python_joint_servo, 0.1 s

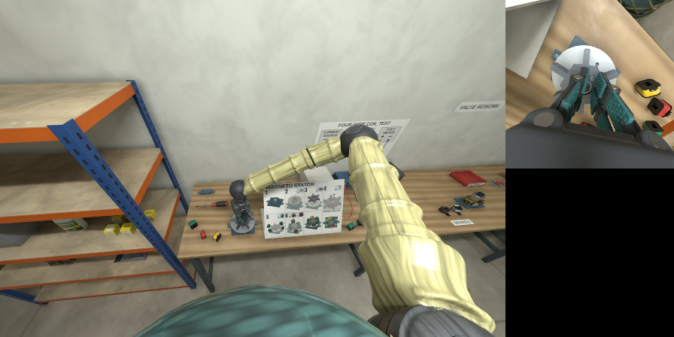R joints 92 31 57 110 80 60 -111, 627 -62 88, 0 0 -100, -22 97 0, 15. Torso joints 842. Base. Camera 132 -18 878, 73 -15 -66, -21 -98 0
arm.servo_j([1.610, 0.538, 0.994, 1.927, 1.393, 1.041, -1.941])
arm.gripper.move(0.015)
torso.move(0.842)
base.move(0.000, 0.000, 0.000)

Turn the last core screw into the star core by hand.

arm.servo_j([1.629, 0.522, 0.969, 1.930, 1.402, 1.020, -2.320])
torso.move(0.841)
